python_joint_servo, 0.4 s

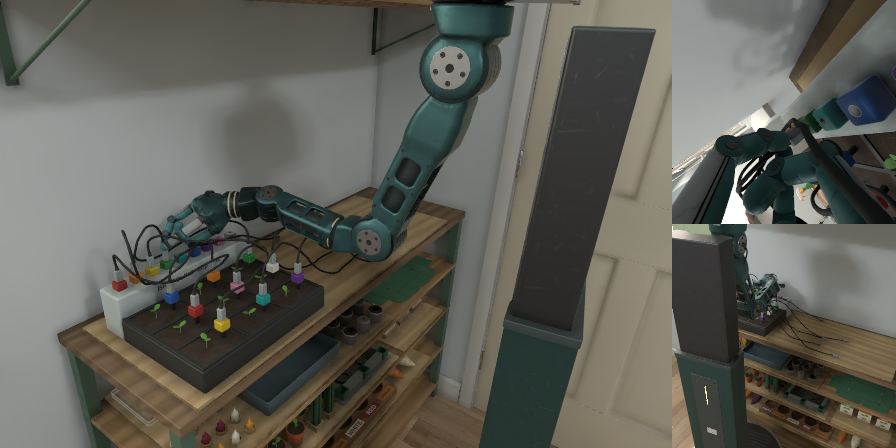R joints 3 14 85 65 -30 162, 631 129 1010, 48 72 -50, -85 23 -48, 9, tips 0 -3 148, -18 -11 99, -13 7 151. Torso joints 774. Base. Camera -101 779 1476, 41 -82 -41, -89 -46 3
arm.servo_j([0.055, 0.247, 1.475, 1.141, -0.522, 2.828])
arm.gripper.move(0.009)
arm.move_thumb(0.000, -0.003, 0.148)
arm.move_index(-0.018, -0.011, 0.099)
arm.move_middle(-0.013, 0.007, 0.151)
torso.move(0.774)
base.move(0.000, 0.000, 0.000)

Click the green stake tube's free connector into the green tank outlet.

arm.servo_j([0.048, 0.245, 1.485, 1.108, -0.527, 2.859])
arm.gripper.move(0.003)
arm.move_thumb(0.000, 0.000, 0.145)
arm.move_index(-0.017, -0.011, 0.110)
arm.move_middle(-0.008, 0.005, 0.147)
